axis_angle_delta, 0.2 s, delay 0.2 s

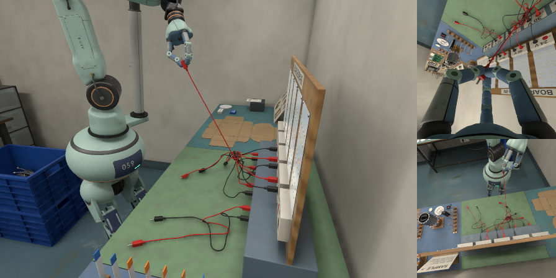R 315 107 471, 47 -33 -82, 76 62 19, 3, tips 0 -12 145, 3 2 142, -11 7 146. Base. Camera 860 -543 556, -52 75 -40, 82 57 -1

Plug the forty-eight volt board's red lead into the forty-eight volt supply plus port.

position: -0.5 -0.2 1.1; rotation: 0.20 -0.98 -0.02 0.7; gripper: 1.0; thumb: -0.3 2.4 -1.6; index: -0.6 -0.3 -0.3; middle: 2.6 -2.7 -2.7
base: 0.0 0.0 0.0
